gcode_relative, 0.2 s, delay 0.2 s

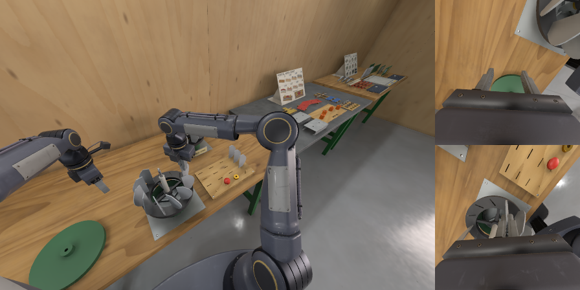R 476 -33 195, 0 0 -100, -65 -76 1, 2. L 513 285 176, 0 -1 -100, -86 -51 1, 60. Base. Camera 52 -29 672, 70 -26 -66, -35 -94 0

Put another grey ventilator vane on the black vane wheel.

T1 G91 G1 X0.6 Y1.9 Z-2.4 A0.2 B-0.2 C0.1 S0.1
